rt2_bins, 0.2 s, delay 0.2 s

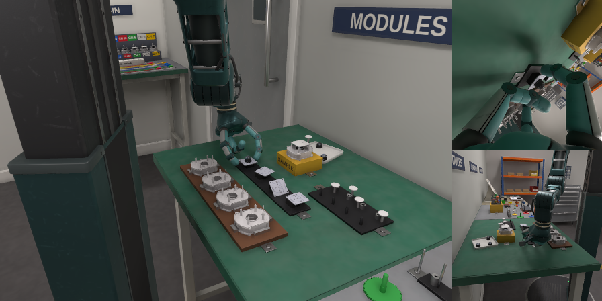R 165 327 13, 30 -65 -70, 29 -64 72, 52, tips 0 29 106, 32 18 152, -32 19 152. Base. Camera 122 -511 429, -1 91 -42, 100 0 -2

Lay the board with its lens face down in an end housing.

0 128 128 128 128 128 128 177 128 128 129 127 127 128 129 127 128 128 128 128
